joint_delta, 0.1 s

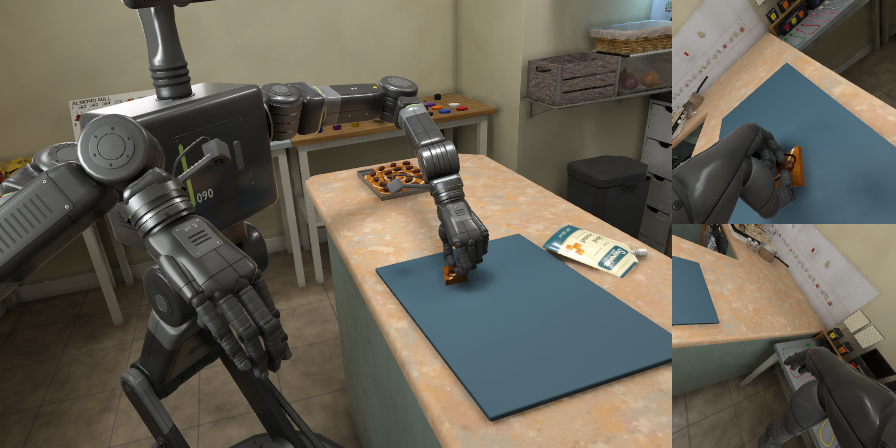R joints 66 64 -41 130 -113 97 -127, 401 -267 1132, 0 0 -100, 100 0 0, 96, tips 15 -12 123, 21 106 124, 4 106 125, -13 107 122, -28 104 102. L joints 68 75 -86 120 67 -42 14, 403 258 932, 0 0 -100, -80 60 0, 3, tips 17 -33 107, 18 -58 109, 6 -44 74, -10 -40 66, -22 -40 59. Torso joints 354. Base. Camera 781 -538 1458, -58 69 -42, 79 60 -10

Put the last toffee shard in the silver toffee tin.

L509503506505512489496497t501497497i501504497m500500498r500500498l500500500 B500500500
